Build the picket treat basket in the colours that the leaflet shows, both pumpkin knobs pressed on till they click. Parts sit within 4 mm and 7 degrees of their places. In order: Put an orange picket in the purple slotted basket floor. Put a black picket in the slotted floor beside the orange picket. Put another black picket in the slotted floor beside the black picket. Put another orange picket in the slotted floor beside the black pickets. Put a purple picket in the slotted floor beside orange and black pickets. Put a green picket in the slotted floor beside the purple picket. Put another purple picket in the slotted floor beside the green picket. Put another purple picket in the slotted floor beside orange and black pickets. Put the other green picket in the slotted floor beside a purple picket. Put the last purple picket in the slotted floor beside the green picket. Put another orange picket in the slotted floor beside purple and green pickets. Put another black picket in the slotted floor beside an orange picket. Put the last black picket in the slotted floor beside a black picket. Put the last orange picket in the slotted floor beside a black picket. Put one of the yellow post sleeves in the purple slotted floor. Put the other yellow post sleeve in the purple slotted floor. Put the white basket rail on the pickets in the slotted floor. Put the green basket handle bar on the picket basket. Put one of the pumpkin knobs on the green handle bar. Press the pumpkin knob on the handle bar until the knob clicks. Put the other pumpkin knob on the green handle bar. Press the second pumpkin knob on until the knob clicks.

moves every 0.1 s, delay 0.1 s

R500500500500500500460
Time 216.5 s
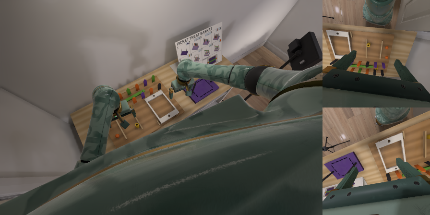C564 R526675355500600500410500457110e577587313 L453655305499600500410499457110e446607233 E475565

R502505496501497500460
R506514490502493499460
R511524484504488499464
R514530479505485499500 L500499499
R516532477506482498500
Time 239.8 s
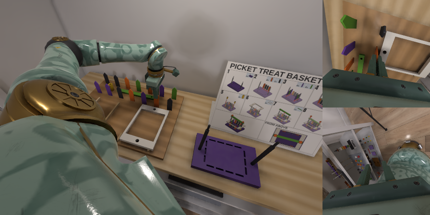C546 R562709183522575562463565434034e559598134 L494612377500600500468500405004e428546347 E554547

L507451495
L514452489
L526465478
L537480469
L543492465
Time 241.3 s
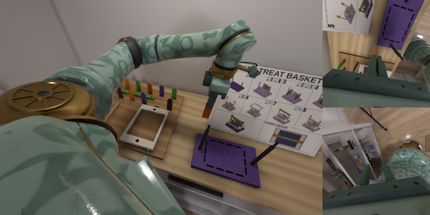C546 R562709183522575562463565434034e559598134 L548588333499600501470500405004e483549352 E554547

L518537484
L507543494
L501538499
L499527500
L499518500
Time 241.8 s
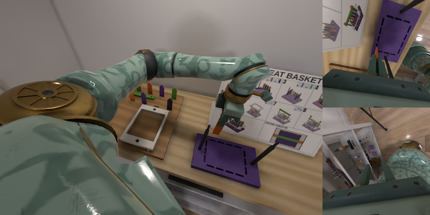C546 R562709183522575562463565434034e559598134 L555606327499600500470500405004e487559349 E554547

L499510500
L499506500
L500502500
hold
hold
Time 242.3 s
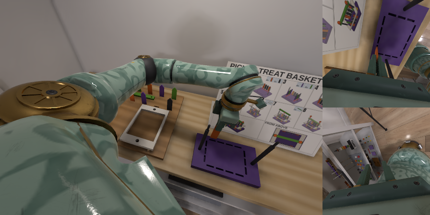C546 R562709183522575562463565434034e559598134 L555610327500600500470500405004e486561349 E554547

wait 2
L499504499500500499500
L499509498
L499510498e498502500
L500507499e499499501
L500505500500500499500e499500500
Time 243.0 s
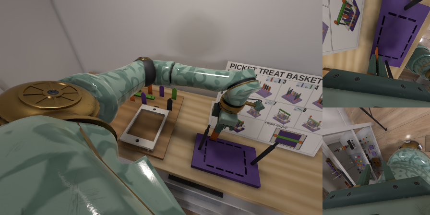C546 R562709183522575562463565434034e559598134 L555613326501600500469500405004e486562349 E554547

L500507499
L499509499501500499500
L499510499
L500506499501500500500
hold
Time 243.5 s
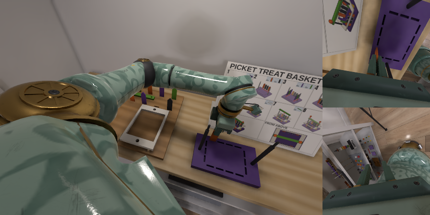C546 R562710183522575562463565434034e559598135 L555617326502600501469502405004e485564348 E554547

hold
hold
L499501499500500500510
L499501499500500500509
L500500500
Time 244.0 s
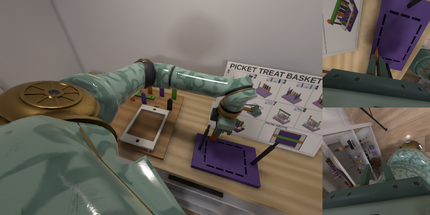C546 R562710183522575562463565434034e559598135 L554618326501600502469502405014e485564348 E554547

hold
L500495499
L499487497
L497476499500500500507
L495466503
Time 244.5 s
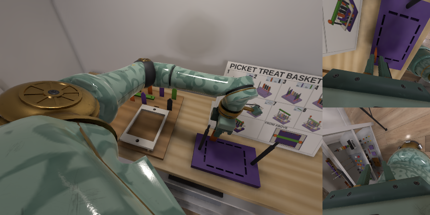C546 R562709183522575562463565434034e559598134 L554614325501600502469502405014e485561349 E554547

L487467513
L475478527
L466489536
L463494540499501501500
L463495539
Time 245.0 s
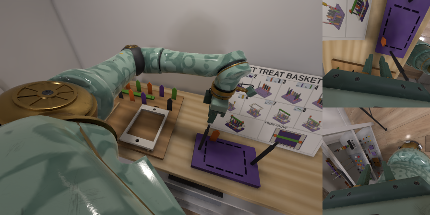C546 R562709183522575562463565434034e559598134 L543603337502600502469502405020e470553354 E554547

L463496539
L462497539
L462499539499500501500
L464501539
L465504538
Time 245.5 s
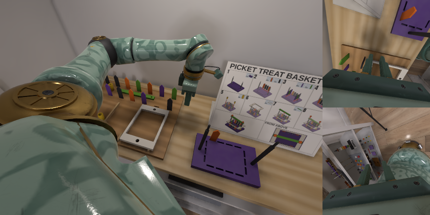C546 R562709183522575562463565434034e559598135 L524601357501600500468500405020e450548354 E554547

L469507533
L476512525
L485514516
L492512508
L497509503
